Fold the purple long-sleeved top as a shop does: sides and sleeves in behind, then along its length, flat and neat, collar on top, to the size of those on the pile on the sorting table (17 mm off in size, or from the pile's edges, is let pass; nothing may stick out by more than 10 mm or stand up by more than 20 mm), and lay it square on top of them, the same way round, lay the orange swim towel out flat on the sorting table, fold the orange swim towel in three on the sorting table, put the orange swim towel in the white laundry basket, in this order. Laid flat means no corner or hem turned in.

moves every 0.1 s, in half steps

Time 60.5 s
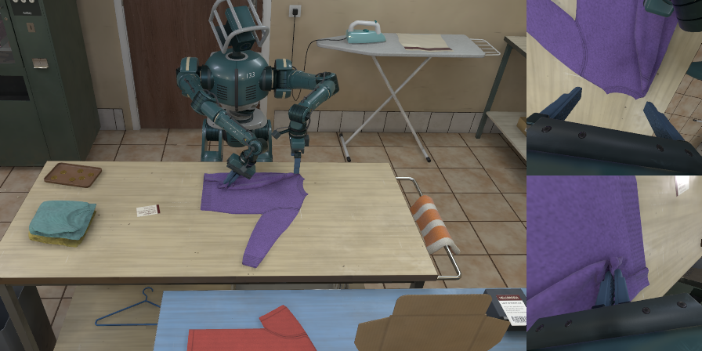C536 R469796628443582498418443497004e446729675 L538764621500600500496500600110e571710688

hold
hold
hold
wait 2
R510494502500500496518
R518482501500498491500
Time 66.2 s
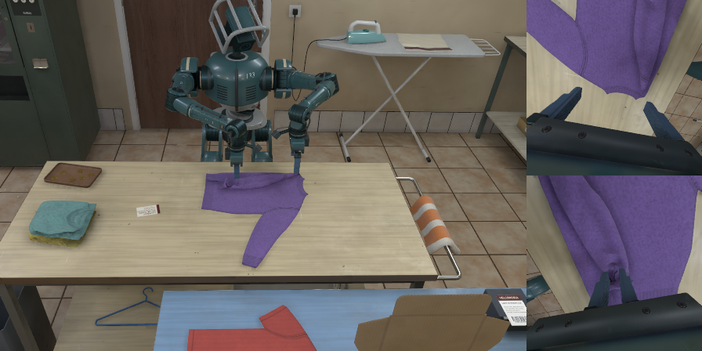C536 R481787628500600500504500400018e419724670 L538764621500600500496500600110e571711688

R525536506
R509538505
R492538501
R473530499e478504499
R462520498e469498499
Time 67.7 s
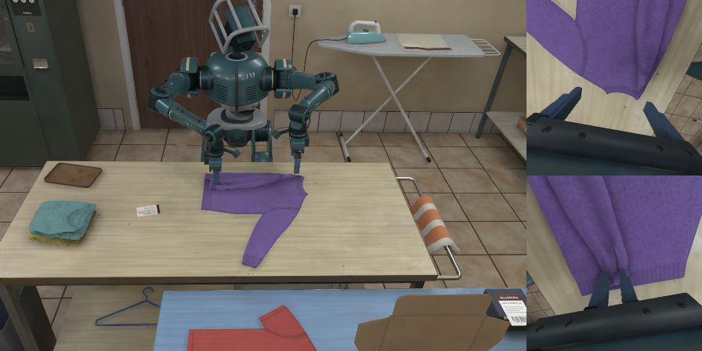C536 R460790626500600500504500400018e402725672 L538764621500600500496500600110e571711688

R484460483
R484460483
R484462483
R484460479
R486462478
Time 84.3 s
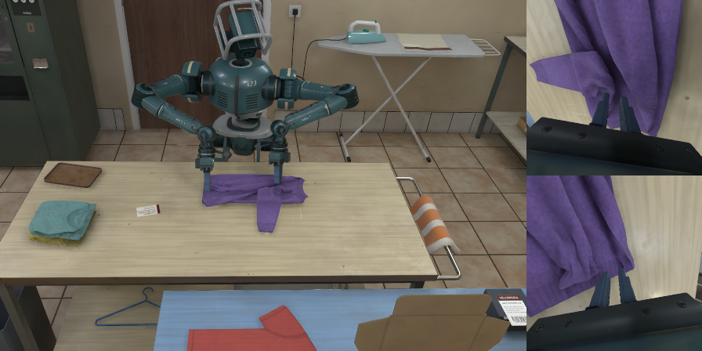C536 R452791612501590456504456410016e387720668 L523788625502594467534531589018e588714670

R487462534529500500500 L496454491520486504500
R483456530527500501500 L492450477518484505500
R477452528525500502500 L491452467518484505500
R475452527525500502500 L492460462518484505500
R472454526524500500500 L493474455517484503500
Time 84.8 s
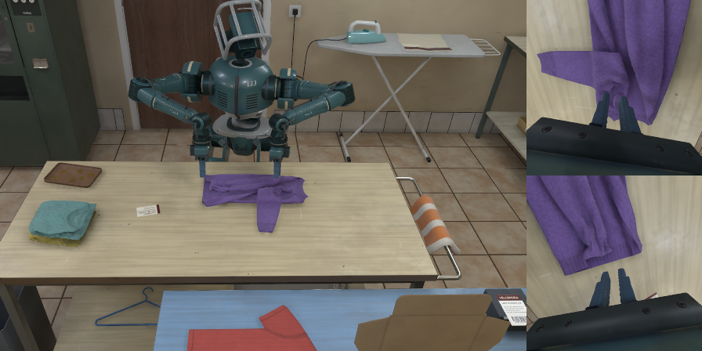C536 R447779620501598478504478403016e384715672 L521777618501599483520516597018e584710668

R468458526521500502500e484478518 L493488450515484504500
R464460523516500502500 L495498445512486503500e461502472
R462462522513500501500 L496500443507486501500e459500472
R461466520511500500500 L497500440507488501500e456504471
R460472518510500502500 L496500438507488501500
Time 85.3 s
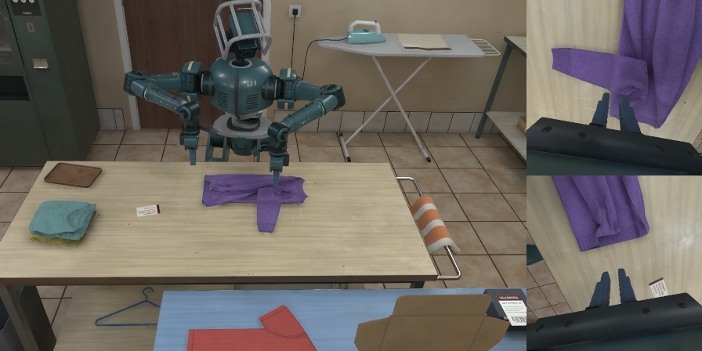C536 R438770626501599490504490401016e379710677 L520776605500600493508507599018e573711660

R464476516510500502500 L498500437507490501500
R463478515509500500500 L499500439504490500500
R462482513509500500500 L500500441504490500500
R463486510507500501500 L498500442504490500500
R468492508507500501500 L499500450503492501500
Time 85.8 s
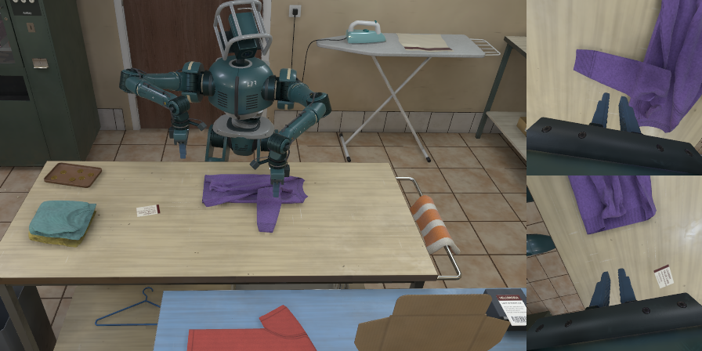C536 R427764630500600498504498400016e373710682 L519776587500600499498501600018e559716653

R478494505 L500500465503494501500
R488496503 L501500482
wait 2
L502500499
hold
B501499500
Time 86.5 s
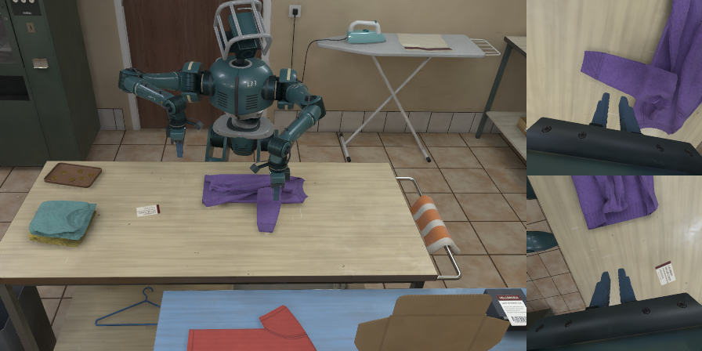C536 R425763630500600500504500400016e372710683 L520776584500600500496500600018e554718651

B503498500
R500502500 B504498500
hold
hold
hold
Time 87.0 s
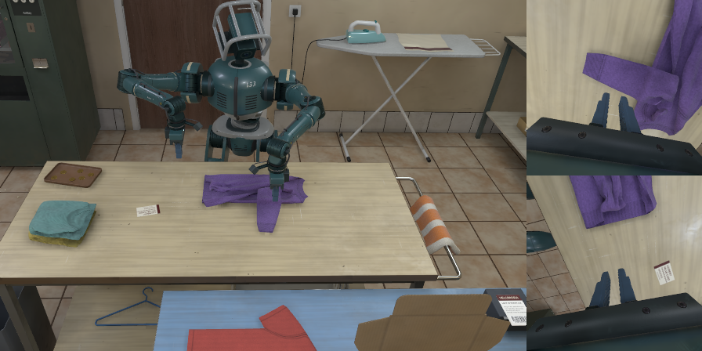C536 R424764629500600500504500400016e371710682 L519776583500600500496500600018e553718649

hold
hold
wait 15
B500500498
B500499489
B500496474
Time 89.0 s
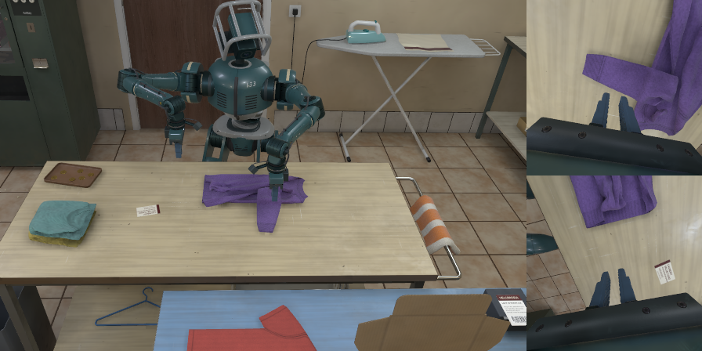C536 R423764630500600500503500400016e370710683 L517776582500600500497500600018e552718649

B499494456
B498492442
B498491434
B499490432
B499491436
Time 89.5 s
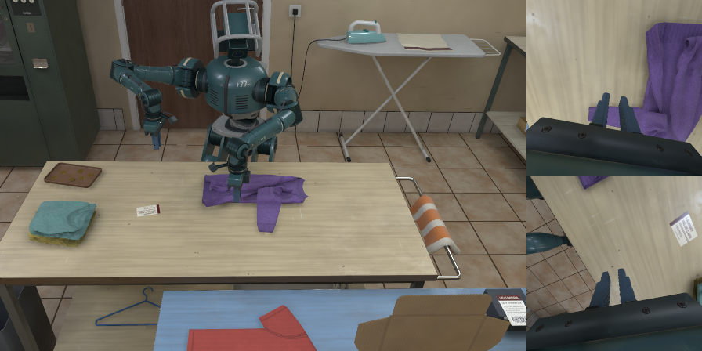C536 R398764645500600499482499402016e357710708 L480776580500600500518500598018e528718637

B499492445
B499495459
B499497476
hold
hold
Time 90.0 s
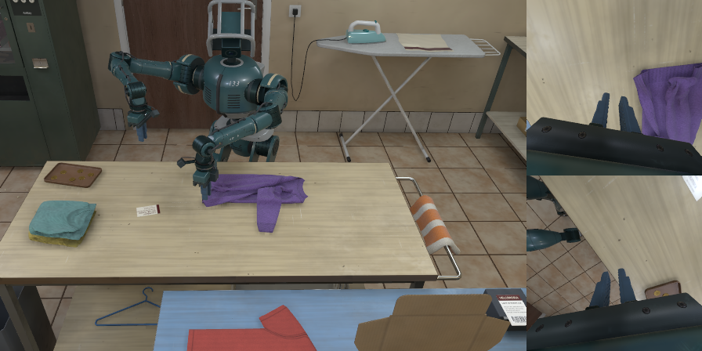C536 R383764657500600499470499405016e351710725 L456776582500600500530500595018e511718633

hold
hold
hold
hold
hold
R509502491499504498524 L515500495500498500512
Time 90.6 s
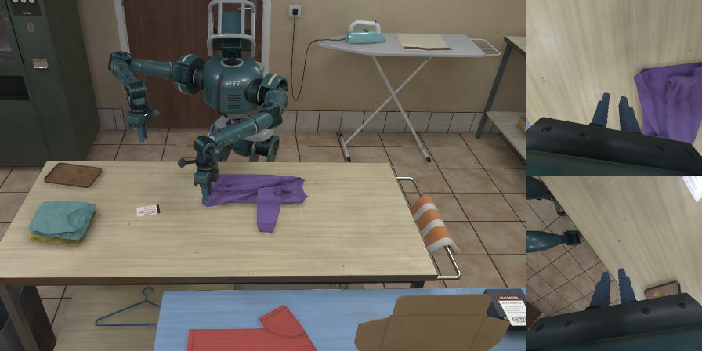C536 R384764657500600500470500405016e351710725 L457776582500600500530500595018e512718633

R522502481498508496500 L533500491500496500500
R537504470498512495500 L555502486500494500500
R544506462495514494500 L571502481500492500500
R549508458495516494500 L577502481500490500500
R550508455495518494500 L577500481500488500500e552496503
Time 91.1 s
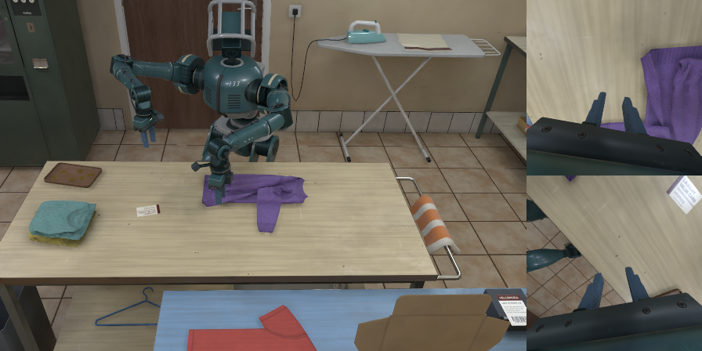C536 R393765649504600496460498408040e355711717 L471777578500600500524500597030e523718632

R552508455496518491500e530498460 L577502481500488500500e548496505
R554508454496518491500 L576502479500490500500e546502505
R557508452494520492500 L577504481500490500500e544504504
R560510449493522490500 L575504481500488500500e539502504
R560512449493522490500 L571504481500486500500
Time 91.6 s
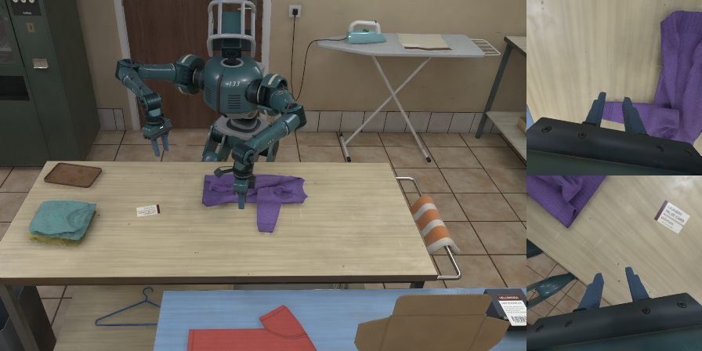C536 R407767636511599491444498417040e364711706 L491777573500600500514500599030e535718634

R562512448493522490500 L564504482500486500500
R562512448493522490500 L555506486502486499500
R561514446493522490500 L545504488502488499500
R559514447491524491500e543508465 L533504491500488500500
R559514447490526492500e545504469 L524506496500490500500
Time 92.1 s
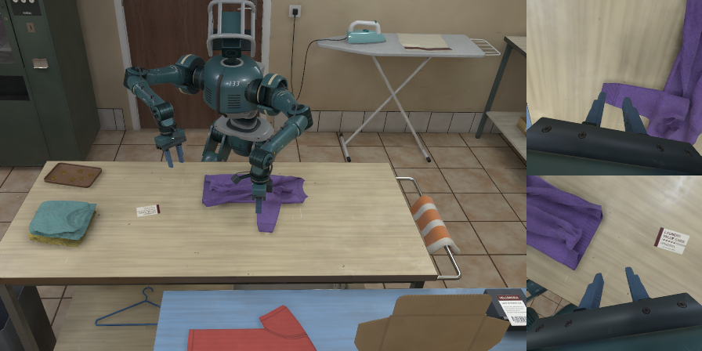C536 R423771622516597482428500431040e375715696 L505778569500600500502500600030e541720635

R558512448488528492500e544506471 L518506496
R554514449485532491500e541504475 L514506496499496498500
R552514450483532492500 L512506497
R553514452481532493500 L511508500
R553516452483532492500 L510508498
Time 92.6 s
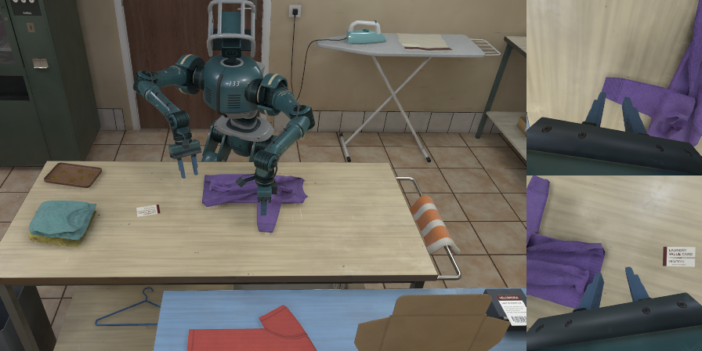C536 R438774609515592465411497454040e386716689 L509780569500600500498500600030e543721635

R553516452483532492500 L510508498500498500500
R548516452484532494500 L508508499
R549518454482532495500e563504480 L506508499
R549518454481532493500e567504483 L504510498500498500500
R546516455483532492500 L504510498
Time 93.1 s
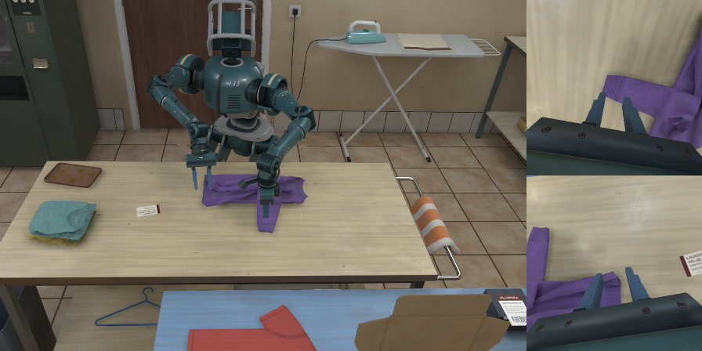C536 R451779596508585448402498482040e402718683 L510782568500600500497500600030e543722635

R536514464487526495500 L502508499
R526510475490518498500 L500506500
R514504487495510498500
L500500500
hold
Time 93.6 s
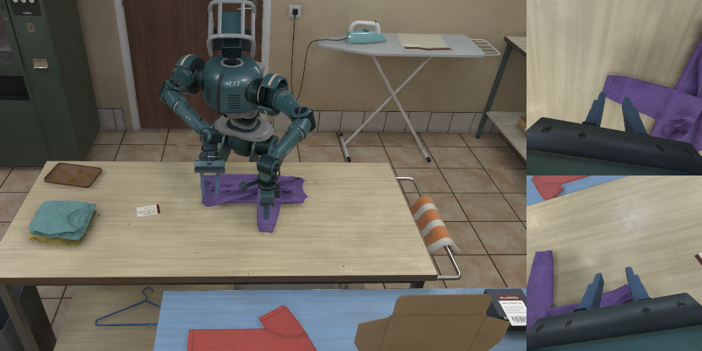C536 R457781590502581442400500496040e412721681 L511784568501600500497500600030e544723635

hold
R500506500
R500514500
R500524500
R502528499503500501500
